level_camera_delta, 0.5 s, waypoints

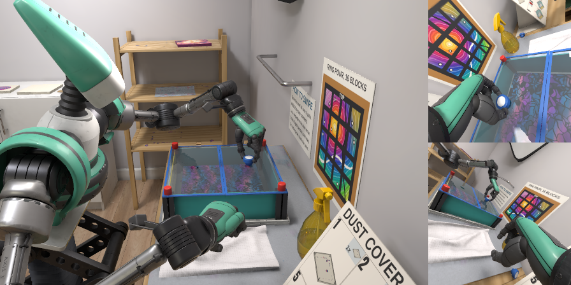R 10 469 609, 22 88 42, 41 -47 78, 17, tips 15 25 124, 15 69 126, 6 44 74, -10 40 66, -21 39 60. L 100 471 1002, 3 100 0, -73 2 68, 17, tips 15 -24 124, 15 -69 125, 7 -45 62, -10 -43 56, -22 -41 51. Base. Camera 613, -1 39 92, 100 2 0

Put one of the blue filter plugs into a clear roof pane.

R500500500500500500501t500500500i500499500m500500500l500500500 L500511500497500498485t502483496i502517496m500501501r500500500l501501500 B500500500
